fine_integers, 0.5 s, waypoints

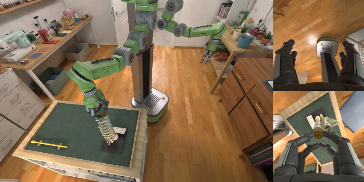R 216 -798 351, 0 0 -100, 8 -100 0, 18, tips 18 -16 147, 18 17 147, -18 6 142, -18 -6 143. L 469 195 240, 0 0 -100, 0 -100 0, 126, tips 18 74 147, 18 -74 147, -18 -74 147, -18 74 147. Base. Camera 612 -943 877, -46 51 -72, 78 63 -6
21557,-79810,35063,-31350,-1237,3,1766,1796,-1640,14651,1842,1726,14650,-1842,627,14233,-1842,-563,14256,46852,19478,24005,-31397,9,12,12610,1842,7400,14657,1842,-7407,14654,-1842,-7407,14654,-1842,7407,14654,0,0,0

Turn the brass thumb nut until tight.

21594,-79157,35014,-31093,4204,13,293,1894,-417,14146,1642,-31,13955,-1842,67,13980,-1842,-15,14006,46863,19506,23997,-31400,9,11,12610,1842,7400,14657,1842,-7408,14654,-1842,-7408,14654,-1842,7407,14654,-9,-22,-1
